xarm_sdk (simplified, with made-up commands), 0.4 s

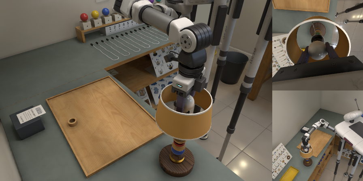R 368 538 311, 0 1 -100, -74 -68 -1, 52. Base. Camera 580 1016 762, -10 -78 -61, -99 14 -3
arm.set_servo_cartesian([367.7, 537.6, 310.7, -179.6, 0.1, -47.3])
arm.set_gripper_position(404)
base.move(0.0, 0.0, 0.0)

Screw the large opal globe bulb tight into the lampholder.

arm.set_servo_cartesian([367.7, 537.6, 309.7, -179.6, 0.2, -46.7])
arm.set_gripper_position(520)
base.move(0.1, 0.1, 0.0)
